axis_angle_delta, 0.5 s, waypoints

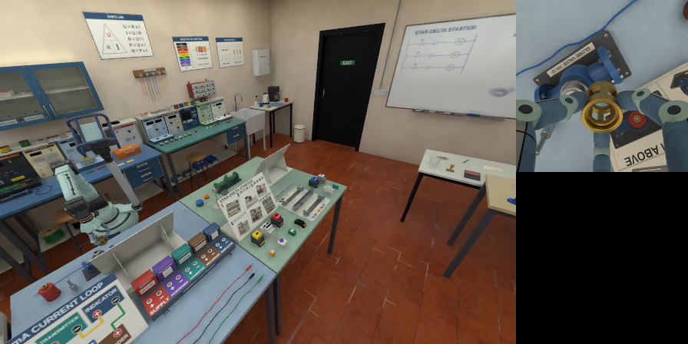R 406 178 1034, -1 1 -100, 50 87 0, 33, tips 0 -25 145, 21 12 146, -21 12 145. Base. Camera 1438 863 1894, -83 22 -52, 29 95 -7

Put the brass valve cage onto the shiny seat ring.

position: 2.4 -4.5 0.0; rotation: -0.64 -0.66 0.41 0.1; gripper: 1.8; thumb: 0.0 2.4 -1.2; index: -2.9 -1.8 -1.9; middle: 2.8 -1.5 -1.8
base: 0.0 0.0 0.0
